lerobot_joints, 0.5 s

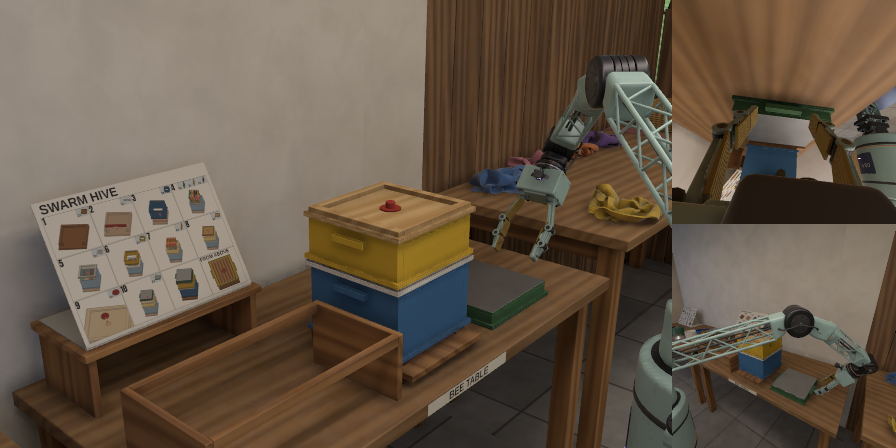R joints 48 69 57 25 87 33, 715 -542 83, -1 66 -76, -100 -1 1, 104. Torso joints 85. Base. Camera -290 1264 874, 64 -69 -34, -73 -68 -1
{"j1.pos": 47.9, "j2.pos": 69.1, "j3.pos": 57.3, "j4.pos": 25.5, "j5.pos": 87.1, "j6.pos": 32.7, "grip.pos": 59, "t1.pos": 84.5, "forward.pos": 0.0, "left.pos": 0.0, "turn_left.pos": 0.0}

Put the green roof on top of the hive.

{"j1.pos": 47.9, "j2.pos": 69.4, "j3.pos": 57.5, "j4.pos": 25.3, "j5.pos": 85.7, "j6.pos": 32.5, "grip.pos": 59, "t1.pos": 84.7, "forward.pos": 0.0, "left.pos": -0.1, "turn_left.pos": 0.0}
